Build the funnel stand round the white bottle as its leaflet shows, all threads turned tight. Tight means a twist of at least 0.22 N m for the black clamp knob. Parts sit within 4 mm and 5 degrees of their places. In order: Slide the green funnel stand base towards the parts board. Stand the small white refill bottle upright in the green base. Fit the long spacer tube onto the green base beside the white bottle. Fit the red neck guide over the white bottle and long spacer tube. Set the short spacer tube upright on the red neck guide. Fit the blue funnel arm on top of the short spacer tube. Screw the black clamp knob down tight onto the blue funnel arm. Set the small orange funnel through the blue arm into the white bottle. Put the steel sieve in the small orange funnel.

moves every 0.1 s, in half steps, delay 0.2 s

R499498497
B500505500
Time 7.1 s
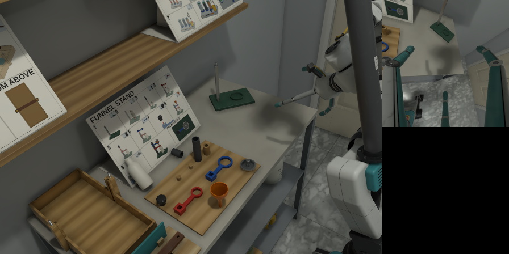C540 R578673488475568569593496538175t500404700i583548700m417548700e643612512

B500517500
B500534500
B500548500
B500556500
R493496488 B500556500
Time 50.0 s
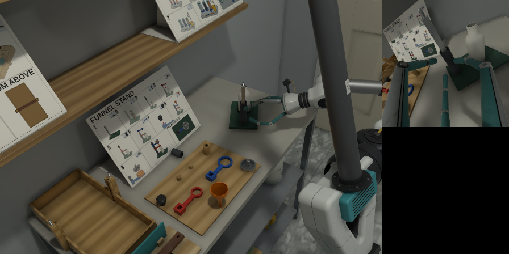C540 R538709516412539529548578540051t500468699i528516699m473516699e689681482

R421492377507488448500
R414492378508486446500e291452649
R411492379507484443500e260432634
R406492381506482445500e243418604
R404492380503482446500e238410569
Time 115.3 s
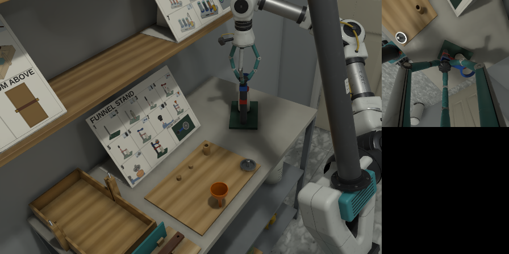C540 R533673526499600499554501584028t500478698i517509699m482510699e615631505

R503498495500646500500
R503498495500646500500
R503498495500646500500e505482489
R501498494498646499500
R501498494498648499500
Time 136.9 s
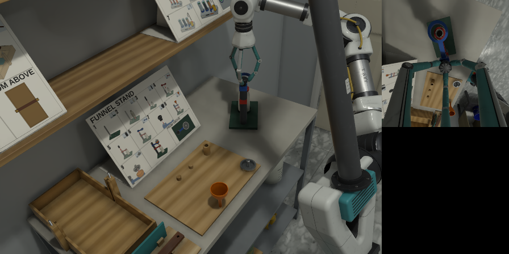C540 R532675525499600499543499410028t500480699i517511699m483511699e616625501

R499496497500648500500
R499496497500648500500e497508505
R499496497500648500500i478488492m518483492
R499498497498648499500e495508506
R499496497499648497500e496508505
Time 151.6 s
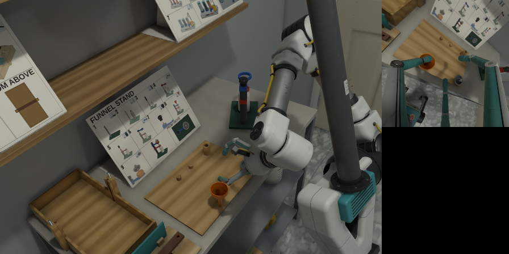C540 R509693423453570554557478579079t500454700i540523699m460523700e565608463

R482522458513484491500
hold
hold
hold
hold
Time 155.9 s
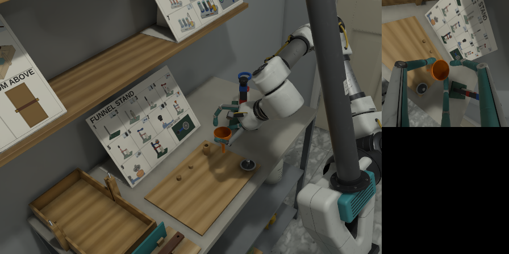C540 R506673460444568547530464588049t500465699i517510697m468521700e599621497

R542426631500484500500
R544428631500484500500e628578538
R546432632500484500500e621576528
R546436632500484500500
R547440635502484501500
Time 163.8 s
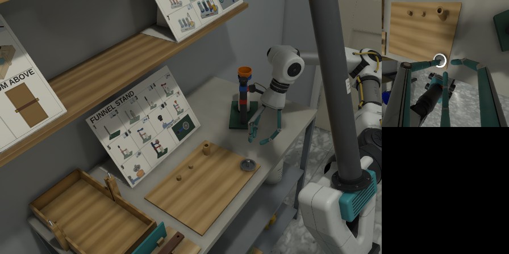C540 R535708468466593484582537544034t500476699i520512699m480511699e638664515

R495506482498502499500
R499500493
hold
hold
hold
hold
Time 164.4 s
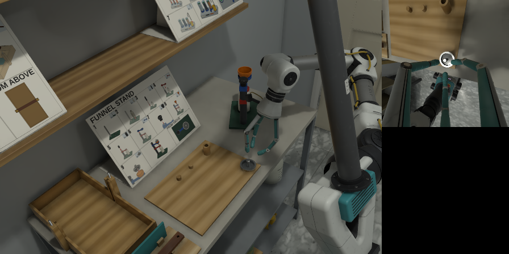C540 R534710465467593483583537542035t500475700i521512699m479512700e635663515

R492516494t500505500i496498500m504498500
R486536493t500504499i495497499m506497499
R481550489t500502500i499499500m502499500
R479554488t500502500i498499500m502499500
R482550487t500506499i493496498m506496498
R484544488t500501500i498499500m502499500
R488530492i502501501m498501501
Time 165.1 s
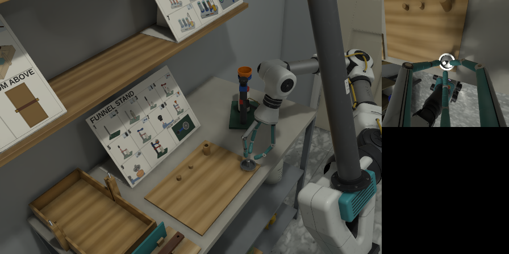C540 R531717464467593483583537542025t500480699i517510699m484509699e631666517

hold
R495504496
hold
hold
Rt500502500i497498500m503499500
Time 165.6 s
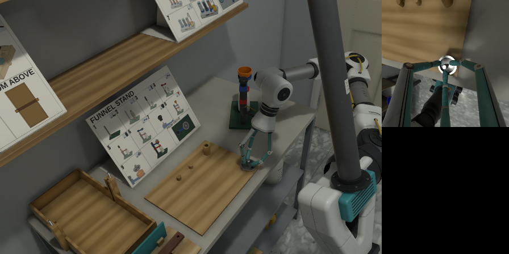C540 R529723463467593483583537542025t500481699i517510700m484509700e629668517

Rt500504500i495497500m505497500
Rt500504500
Rt500504500i495497500m505497500
Rt500504500i495497500m505497500
Rt500504500i495497500m505497500
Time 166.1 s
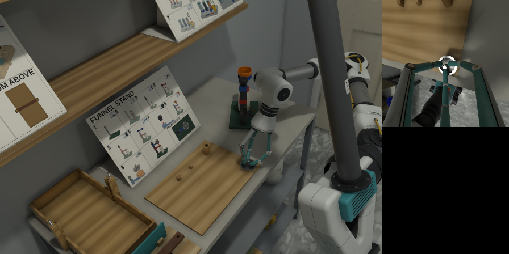C540 R529723463467593483583537542013t500486699i511506700m489506700e629668517

Rt500503499i496498498m504498498
Rt500507497i491495495m509495495
Rt500510496i487493494m513493494
Rt500509497
Rt500508497
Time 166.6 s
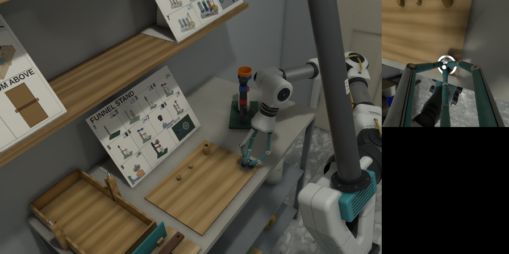C540 R529723463467593483583537542010t500488699i510505699m491505699e629668517

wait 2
R500474500
R499448506e507480494
R496416527501506498500
R493396548502512496500
R489384570500518496500
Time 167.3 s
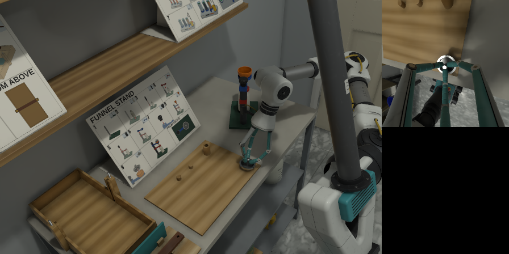C540 R529717464467593483583537541010t500488698i510506699m491505699e630665517

R486378582501524494500
R486376586501528494500e494454490
R483374587503532495500e484444488
R484374585503534495500
R484376585503536495500
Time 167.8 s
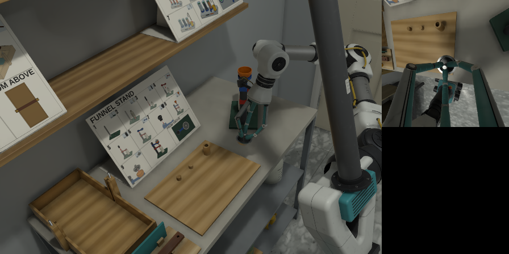C540 R527696478468594488589534530010t500488698i510506699m491505699e628656515

R489378590503538495500
R495382595504538495500
R507394603504540495500
R517412614504542497500e496462485
R528434624504544497500e506472487
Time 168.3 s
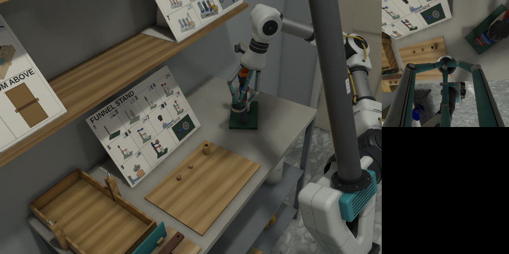C540 R525673497470595496595531507010t500488698i510506699m491505699e623645512

R534452633505546498500t500507498m513494495e516482490
R539470638505550498500e519492493
R541486639507550499500e517498497
R540500636506548501500e518504500
R537514628506542501500
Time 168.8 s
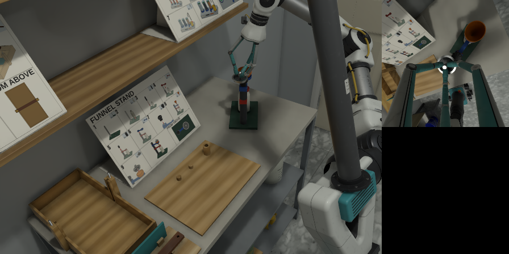C540 R530662524472596507593529479010t500488698i510506699m491505699e625641510

R528526600504530502500
R519534568
R510528536
hold
R502502501503502499500
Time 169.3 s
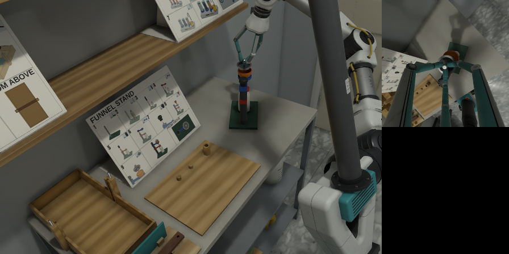C540 R536666546474595515586530459010t500488698i510505699m491505699e628644511

hold
hold
hold
hold
R497500496500500496500
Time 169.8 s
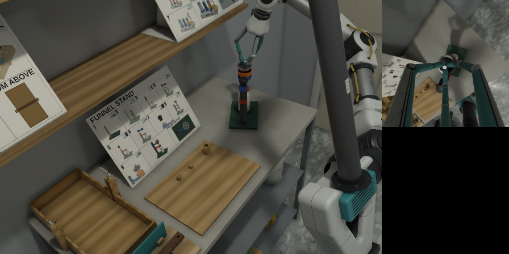C540 R537667547474595516586530458010t500488698i510505699m491505699e628644511

R495504497502500492500
R495510497
R497514496
R500516496499500497500
R502516496
hold
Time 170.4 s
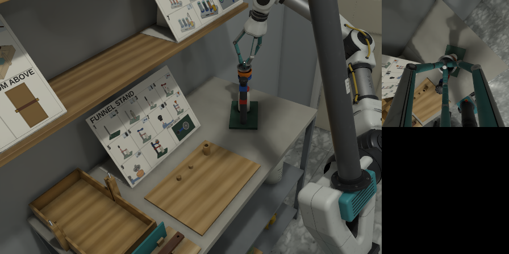C540 R537669547478596517587527458010t500488698i510505699m491505699e627644511

hold
hold
hold
R499498497t500505498i490495496m510496496
Rt500502500i497498499m503499499
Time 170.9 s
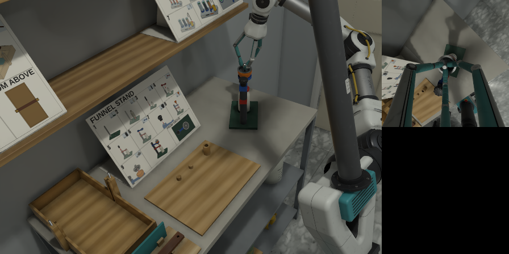C540 R537671547478596516587527458010t500488698i510506699m491505699e627644511

Rt500499500i501500500m499500500
Rt500499500i501501500m499500500
Rt500498500i501501500m499501500
Rt500498500i502501500m498501500
Rt500497500i502501500m498501500
Rt500498500i503502500m496502500
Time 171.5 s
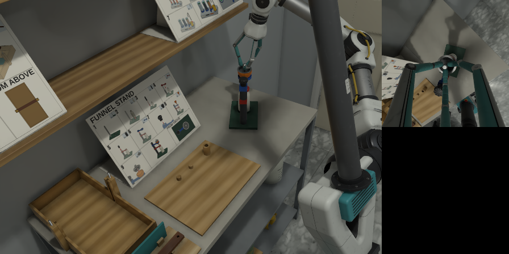C540 R537672547478596516587527458014t500485699i512507700m489506699e627645511

hold
Ri502501500
R500494496t500499501
R505474494
R510454487502500501500
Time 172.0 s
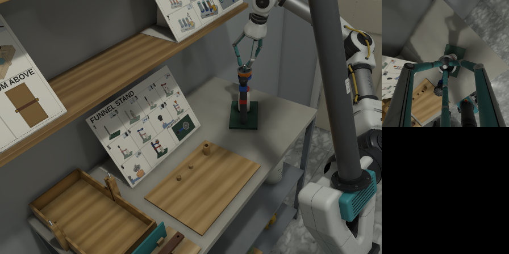C540 R537671547478596516587527458022t500482699i515509700m485509700e627644511

R519442483506500510500
R526442477513500519500
R540446472522500533500
R550448464531500543500
R559452455535500547500
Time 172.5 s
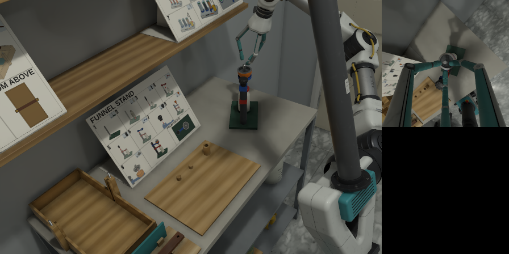C540 R540662545471593521584536460023t500482700i515509700m485509700e633644510

R562454452536500550500t500498500i502501500m498501500
R556462456531500543500t500492500i507504500m493504500
R544468463522498533500t500489500i510506500m490506500
R528478473513498519500
hold
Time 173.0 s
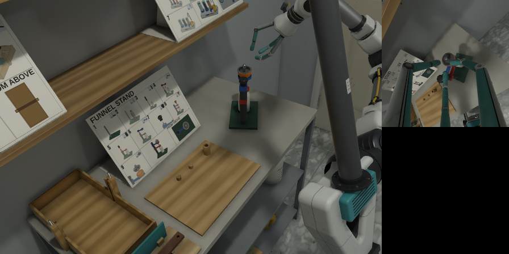C540 R550652538444572541567568472042t500472700i524514700m476513700e658655505

R503492493503500504500
R500496496
hold
hold
hold
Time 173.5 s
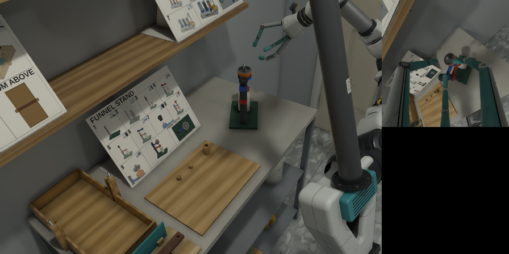C540 R551651537442570542566571474046t500471700i526515700m474515700e661657504

hold
hold
hold
hold
hold
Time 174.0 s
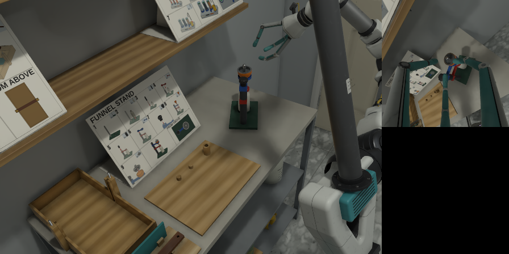C540 R551651537442570542566571474046t500471700i526515700m474515700e661657504

hold
hold
hold
hold
hold
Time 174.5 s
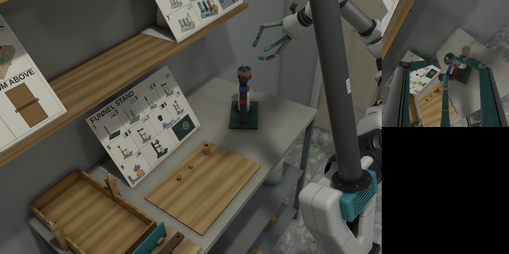C540 R551651537442570542566571474046t500471700i526515700m474515700e661657504

done
